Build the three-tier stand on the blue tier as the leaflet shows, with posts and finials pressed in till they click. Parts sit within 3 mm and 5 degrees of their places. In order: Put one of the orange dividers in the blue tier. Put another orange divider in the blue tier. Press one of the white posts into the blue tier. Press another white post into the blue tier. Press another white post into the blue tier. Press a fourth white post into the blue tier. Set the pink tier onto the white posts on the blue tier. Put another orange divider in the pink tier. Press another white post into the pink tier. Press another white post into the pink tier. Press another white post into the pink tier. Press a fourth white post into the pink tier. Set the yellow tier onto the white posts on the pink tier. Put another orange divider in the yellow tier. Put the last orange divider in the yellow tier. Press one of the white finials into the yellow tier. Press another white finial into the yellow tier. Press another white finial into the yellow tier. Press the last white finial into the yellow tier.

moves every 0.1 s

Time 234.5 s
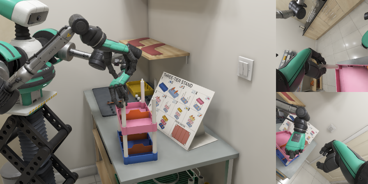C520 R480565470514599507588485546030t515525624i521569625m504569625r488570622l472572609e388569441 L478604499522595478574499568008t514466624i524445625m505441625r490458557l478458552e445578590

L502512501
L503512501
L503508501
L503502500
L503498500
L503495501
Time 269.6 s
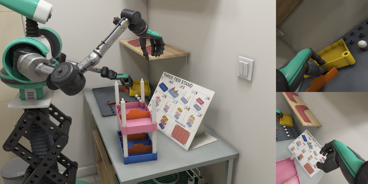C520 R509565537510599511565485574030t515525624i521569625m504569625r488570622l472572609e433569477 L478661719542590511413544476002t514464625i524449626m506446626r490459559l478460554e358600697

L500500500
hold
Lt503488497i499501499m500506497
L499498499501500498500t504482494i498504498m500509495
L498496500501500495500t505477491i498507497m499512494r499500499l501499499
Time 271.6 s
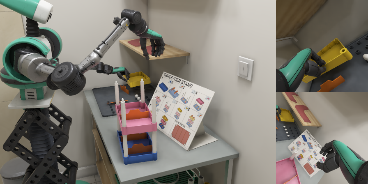C520 R509565537510599511565485574030t515525624i521569625m504569625r488570622l472572609e433569477 L473644714550585519421553469000t515463625i523449626m505448625r490457556l478458551e346606691

L474460473500484500500
L473463472501484500500
L471479470501482500500e486524469
L470496468501481500500
L470512466500481500500
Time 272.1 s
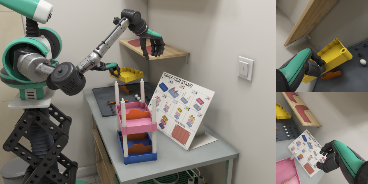C520 R509565537510599511565485574030t515525624i521569625m504569625r488570622l472572609e433569477 L458633700542585533434553447000t515463625i523449626m505448625r490457556l478458551e337617676

L471520467500481500500
L477519473501485500500t503478492m500510493
L485513481501490500500
L493506490
L498502496500498500500
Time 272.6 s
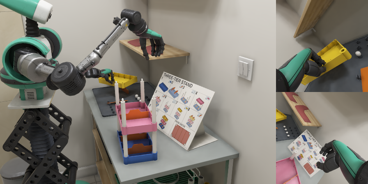C520 R509565537510599511565485574030t515525624i521569625m504569625r488570622l472572609e433569477 L449640690535585541446553435000t514463625i523449626m503449624r490457556l478458551e334626659

hold
hold
hold
B498498498
B494494496
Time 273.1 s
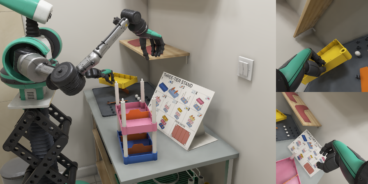C520 R509565537510599511566485574030t515525624i521569625m504569625r488570622l472572609e432569476 L450640690534585540446553435000t514463625i523449626m503448624r490457556l478458551e334626658

B489490493
B485486489
B480482485
B476478483
B472475481
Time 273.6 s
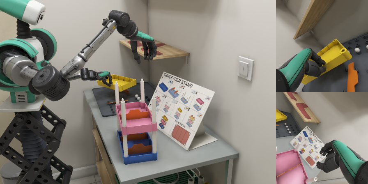C520 R498565520510599511569485571030t515525624i521569625m504569625r488570622l472572609e421569465 L446640675536585539443553437000t514463625i523449626m503448624r490457556l478458551e330626650

B469472478
B466470476
B463468474
Lt502478491m502511493 B461466472
B459464471
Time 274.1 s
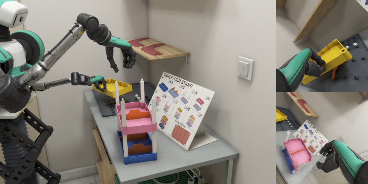C520 R476565489511599510575485564030t515525624i521569625m504569625r488570622l472572609e395569442 L439640649540585535437553443000t514463625i523449626m507448624r490457556l478458551e321626635

B459463471
Li498507497m497509495 B458463471
B459463471
B459464471
Lt504478492i499506497m499512493 B460465472
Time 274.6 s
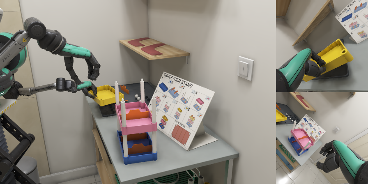C520 R447565456512599509581485556030t515525624i521569625m504569625r488570622l472572609e362569418 L427640619543585531432553450000t513463624i523449626m505447625r490457556l478458551e309626618

B462467473
B465468475
B468471477
B471474480
B474477482
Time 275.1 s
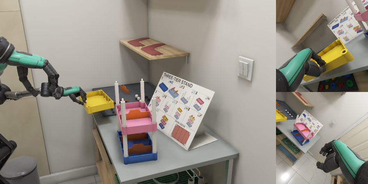C520 R422565433513599508586485549030t515525624i521569625m504569625r488570622l472572609e333569401 L415640597546585527428553456000t514463625i524449626m506447625r490457556l478458551e297626605

B478480485
B483484488
B488489491
B492493494
hold
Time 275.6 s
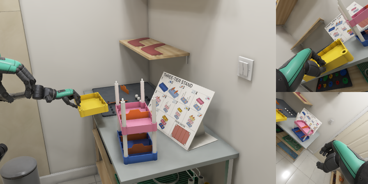C520 R411565424514599507587485546030t515525624i521569625m504569625r488570622l472572609e318569394 L409640588547585526426553458000t514463625i524449626m506447625r490457556l478458551e291626599

hold
hold
hold
hold
hold
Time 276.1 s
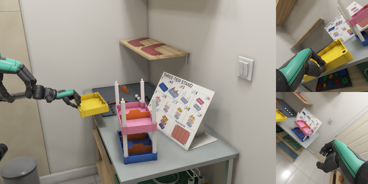C520 R411565424513599507587485546030t515525624i521569625m504569625r488570622l472572609e318569394 L410640588546585526426553458000t514463625i524449626m506448625r490457556l478458551e291626599

L500492499
L502483497t505478491i498505497m499512492
L505468495
L506457493500501500500e525503502
L507449491e533503503
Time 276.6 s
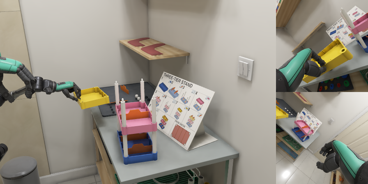C520 R411565424513599507587485546030t515525624i521569625m504569625r488570622l472572609e318569394 L411626586546585525426553459000t515463624i523449626m509448624r490457556l478458551e296627599

L507447491e539503500
L508445491e545503496
L508445491500501500500e550500495
L508446491e553496493
L507446491e556491492
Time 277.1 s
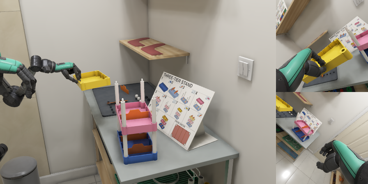C520 R411565424513599507587485546030t515525624i521569625m504569625r488570622l472572609e318569394 L415599582546585525425553459000t515463624i523449626m509448624r490457556l478458551e320628598

L507445491501501500500
L508446491
L510450488500501500500
L513456484500502500500t504478492i500505498m496512492
L520469476
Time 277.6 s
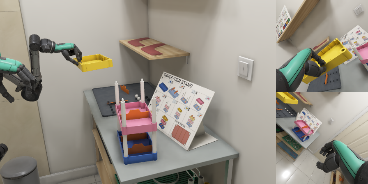C520 R411565424513599507587485546030t515525624i521569625m504569625r488570622l472572609e318569394 L421574576546585525424552461000t515463625i524449626m509448624r490457556l478458551e348618592

L527482469500502500500
L532493463501503500500
L535497460501504500500
L536499458501504500500
L536499458500503500500
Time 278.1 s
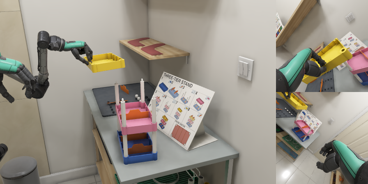C520 R411565424513599507587485546030t515525624i521569625m504569625r488570622l472572609e318569394 L438571557545586524421551465000t516463625i524449626m509448624r490457556l478458551e362609579

L535500459500503500500e516484474
L535500459501503500500t504477491i498504498m496513492e515483475
L536500459501503500500e514481473
L536500458500504500500e514478477
L535502458500504499500e515472487
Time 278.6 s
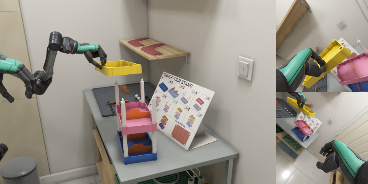C520 R411565424513599507587485546030t515525624i521569625m504569625r488570622l472572609e318569394 L457571536544587523419549469000t516464625i523449626m508449624r490457556l478458551e371599566

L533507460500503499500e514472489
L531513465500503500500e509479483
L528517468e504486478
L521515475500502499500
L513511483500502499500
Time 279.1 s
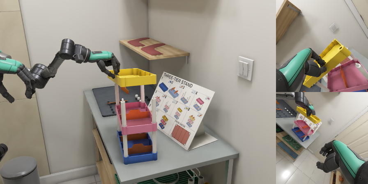C520 R411565424513599507587485546030t515525624i521569625m504569625r488570622l472572609e318569394 L471578520544587522417549472000t516464625i523449626m508449624r490457556l478458551e375588557

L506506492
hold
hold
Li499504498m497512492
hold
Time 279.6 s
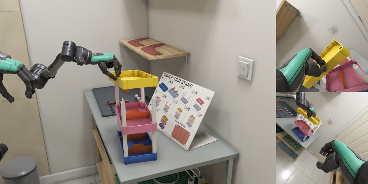C520 R411565424513599507587485546030t515525624i521569625m504569625r488570622l472572609e318569394 L472579519544587522417549473000t516464625i523448626m505449624r490457556l478458551e375588555

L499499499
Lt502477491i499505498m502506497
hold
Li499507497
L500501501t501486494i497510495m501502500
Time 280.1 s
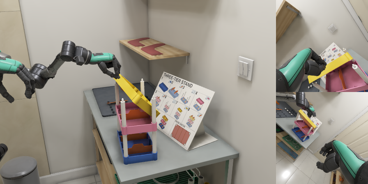C520 R411565424513599507587485546030t515525624i521569625m504569625r488570622l472572609e318569394 L472579519544587522417549473000t517456622i524449626m505454621r490457556l478458551e375588555

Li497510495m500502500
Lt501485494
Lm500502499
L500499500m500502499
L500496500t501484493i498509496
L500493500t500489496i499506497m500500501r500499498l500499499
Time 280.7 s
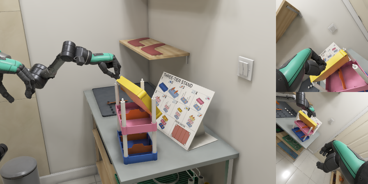C520 R411565424513599507587485546030t515525624i521569625m504569625r488570622l472572609e318569394 L472579519544587522417549473000t516456623i523450625m506455621r490457556l478458551e375588555

L499490500t499499499i500501499m500496503l500499498
L499491500501502498500t499500500i500500499m500495503r500500501l501500500
L498496501502504494500r500501503l501501503
L498503503504507490500t498499499r500502504l501502504e496517521
L498508503506509486500r500501503
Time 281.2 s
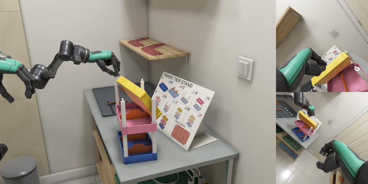C520 R411565424513599507587485546030t515525624i521569625m504569625r488570622l472572609e318569394 L472576519550584522419554477000t516459624i524451625m506451624r490457557l478459552e375590559

L498511504507509485500i500499500r500501502e492522532
L497513503506509485500l500500501
L497511503506509487500m500501500r500500501
L498508501504507490500
L499505501503504493500l501500501
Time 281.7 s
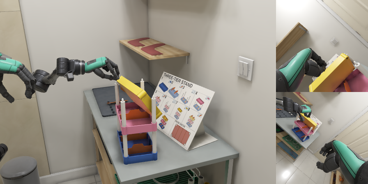C520 R411565424513599507587485546030t515525624i521569625m504569625r488570622l472572609e318569394 L471581520573566520433574498000t515460623i524451625m506451624r490458560l478460554e370600573

L499502501501502497500
hold
L500499500
hold
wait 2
L499502500t500497499i500499500
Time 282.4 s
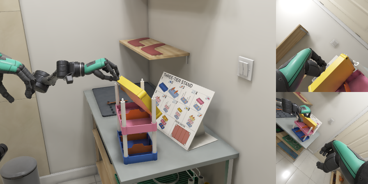C520 R411565424513599507587485546030t515525624i521569625m504569625r488570622l472572609e318569394 L471582520575564519435576500000t515460623i524451625m506451625r490458560l479460555e370601574

L499505500
L499508500
L499508500501500501500
L499508500
L500507500
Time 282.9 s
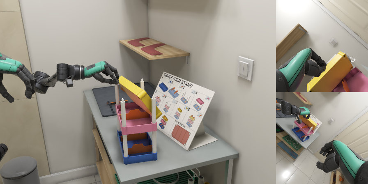C520 R411565424513599507587485546030t515525624i521569625m504569625r488570622l472572609e318569394 L470585520574564520434575500000t515460623i523451625m506451625r490458560l479460555e369602574

L500507500
L500507500
L499507500
L500506500
L500506500
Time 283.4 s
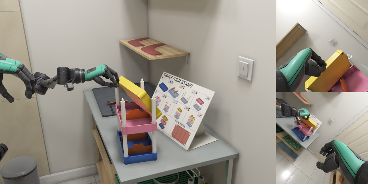C520 R411565424513599507587485546030t515525624i521569625m504569625r488570622l472572609e318569394 L470589520574564520434575500000t515460623i523451625m506451625r490458560l479460555e368603575

L500505500
L499503500
hold
hold
hold
L501497504t500499500i501496501m500498500
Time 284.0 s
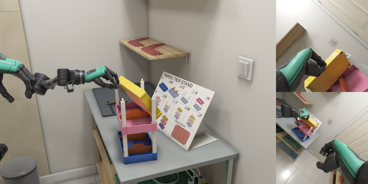C520 R411565424513599507587485546030t515525624i521569625m504569625r488570622l472572609e318569394 L470590520574564520434575501000t515460623i523451625m506451625r490458560l479460555e367604575

L502493510t499506501i502490502m501491501r500500502l500500502
L505487519t499515501i502480502m500487501l501502503
L506482527t500516501i501480501m500483501l500502503e502492519
L507479531r500500502l500501503e502490521
L506480530i499494498r500500502e501491520
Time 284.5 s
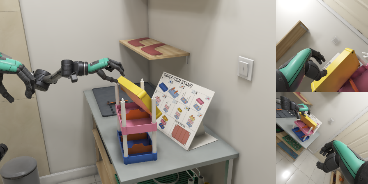C520 R411565424513599507587485546030t515525624i521569625m504569625r488570622l472572609e318569394 L473583531574564520434575500029t515475624i525431627m506432626r490458563l479461559e368601582

L505484523
L503490515i499500499r500501501
L502495507r500501501
Lt500499500
Lr500501501
hold
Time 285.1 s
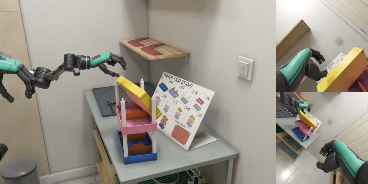C520 R411565424513599507587485546030t515525624i521569625m504569625r488570622l472572609e318569394 L474579537574564520434575501030t515476624i523430625m506431626r490460566l479461559e368599586

L499499500
R499495500e502499502 L499495500e497502494
R499487500e504495505 L499487500e493501487
R499478501e505488507 L499479500e491495482
R499473501e506483508 L499474500e491489481
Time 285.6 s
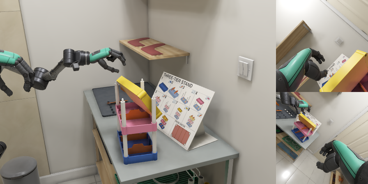C520 R411558424514599507587485546030t515525624i521569625m504569625r488570622l472572609e320567396 L474572537574564520434575501030t515475624i523430625m506431626r490460566l479461559e366599581

R499471501e506481508 L499472501e493486482
R500476500e504481506 L500476500e494485486
R501480500e502483505 L500480500e494485489
R501481500e501483504 L501482500e494485490
R500481500e502483504 L500481500e494484490
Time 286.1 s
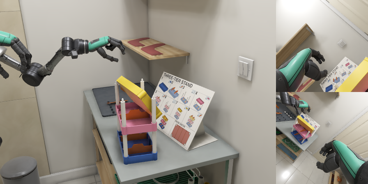C520 R411547424514599507587485546030t515525624i521569625m504569625r488570622l472572609e322557399 L474561537574564520435576500030t515475624i523430625m506431626r490460566l479461559e363591574

R500480500e502483504 L500482500e494484489
R500480500e502483504 L499481499e493484487
R500484500e501485504 L500484500e492485486
R500490500e501491504 L500491500e491491486
Re501498503 Le494498489
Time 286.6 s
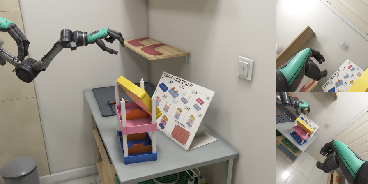C520 R411538424514599507587485546030t515525624i521569625m504569625r488570622l472572609e323549401 L474552537574564520435576500030t515475624i523430625m506431626r490460566l479461559e360583567

hold
R501501500 L500500500500500500500
L500498500
L500498500
B501499500
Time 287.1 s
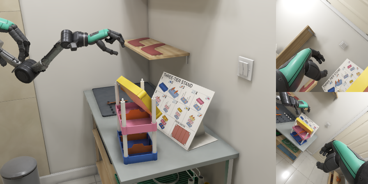C520 R411539424513599507587485546030t515525624i521569625m504569625r488570622l472572609e323550402 L474553537574564520435576500030t515475624i523430625m506431626r490460566l479461559e359584566

B504496500
B510490500
B516485500
B521479500
B525475499
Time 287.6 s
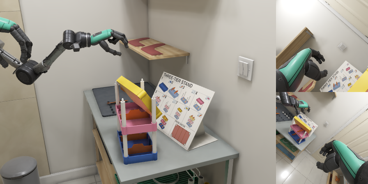C520 R416539416514599507587485546030t515525624i521569625m504569625r488570622l472572609e328550395 L479553529574564520435576500030t515475624i523430625m506431626r490460566l479461559e364584559

B530470499
B534467499
B537464500
B538463500
B540462500
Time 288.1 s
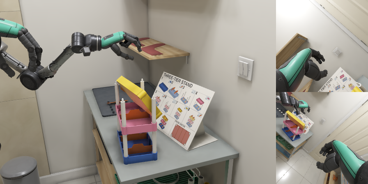C520 R430539394514599507588485546030t515525624i521569625m504569625r488570622l472572609e341550374 L493553507574564520435576500030t515475624i523430625m506431626r490460566l479461559e377584539

B540461499
B540461499
B538462500
B536465500
B532468500
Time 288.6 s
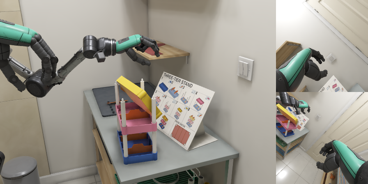C520 R445539370513599507588485546030t515525624i521569625m504569625r488570622l472572609e356550351 L509553483574564520435576501030t515475624i523430625m506431626r490460566l479461559e392584515

B529472499
R498498503 B525476500
B520481500
B514486500
B508492499
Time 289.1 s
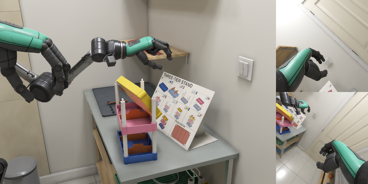C520 R453539358513599507588485546030t515525624i521569625m504569625r488570622l472572609e365550337 L517553471574564520434575501030t515475624i523430625m506431626r490460566l479461559e401584501

hold
hold
hold
hold
hold
